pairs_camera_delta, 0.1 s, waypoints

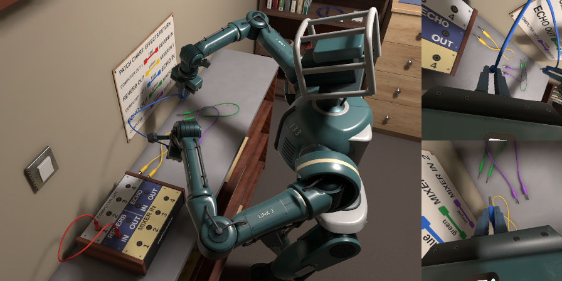R -105 -169 1448, -19 55 81, 78 58 -21, 13. L -124 26 1232, -29 24 93, 18 -94 30, 13. Base. Camera 1078, -1 -72 -69

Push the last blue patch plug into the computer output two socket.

R: position x=-63 y=+72 z=-98 rotation rx=-32.8 ry=-2.7 rz=+15.6 grip=-12 | L: position x=-120 y=+81 z=-102 rotation rx=-19.7 ry=-0.9 rz=+28.6 grip=-13 | base forward=+0 left=-1 turn_left=+0.0
